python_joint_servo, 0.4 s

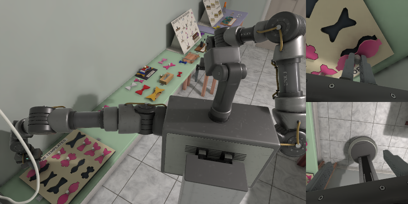R joints 149 -8 -132 98 -29 51 -157, 456 10 1310, 0 0 -100, 0 -100 0, 110. L joints 69 109 -127 60 -40 31 73, -13 842 974, -1 0 -100, -35 94 0, 13. Torso joints 882. Base. Camera -476 122 1953, 73 14 -66, 19 -98 0
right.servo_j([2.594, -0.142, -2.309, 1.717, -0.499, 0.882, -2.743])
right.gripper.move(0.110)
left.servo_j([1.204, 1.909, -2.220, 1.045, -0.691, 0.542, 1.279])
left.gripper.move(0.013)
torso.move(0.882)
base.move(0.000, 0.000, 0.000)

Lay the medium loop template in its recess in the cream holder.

right.servo_j([2.593, -0.143, -2.309, 1.715, -0.499, 0.883, -2.743])
left.servo_j([1.312, 1.871, -2.386, 0.998, -0.624, 0.568, 1.310])
left.gripper.move(0.000)
